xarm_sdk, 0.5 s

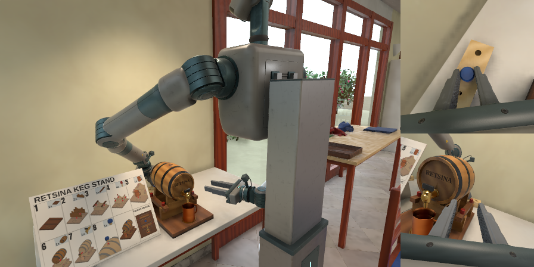R 290 28 165, 96 27 -7, 27 -95 13, 44. L 702 112 58, 35 -46 -82, -79 -61 0, 30. Base. Camera -463 671 636, 77 -60 -21, -62 -78 -3
right.set_servo_cartesian([289.7, 28.3, 165.0, 118.4, -81.7, 77.3])
right.set_gripper_position(292)
left.set_servo_cartesian([702.2, 111.8, 57.9, 179.9, -35.4, -52.2])
left.set_gripper_position(202)
base.move(0.0, 0.0, 0.0)

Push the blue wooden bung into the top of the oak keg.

right.set_servo_cartesian([289.6, 28.5, 165.1, 118.3, -81.7, 77.4])
left.set_servo_cartesian([685.5, 119.5, 173.8, 178.7, -37.1, -56.1])
left.set_gripper_position(0)
base.move(-0.1, -0.1, 0.0)
